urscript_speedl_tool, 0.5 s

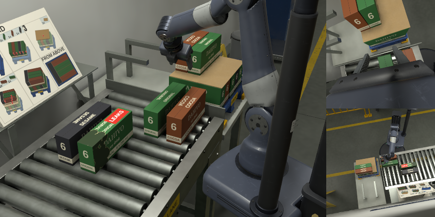R 71 633 1371, 23 82 53, 89 5 -46, 69. Base. Camera 1699, 0 52 85, 100 0 0

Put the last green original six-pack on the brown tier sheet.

speedl(in_tool([-0.195, -0.006, -0.085, -0.07, -0.03, -0.05]), a=5)
rq_move(88)
set_base([0.000, 0.000, 0.000])
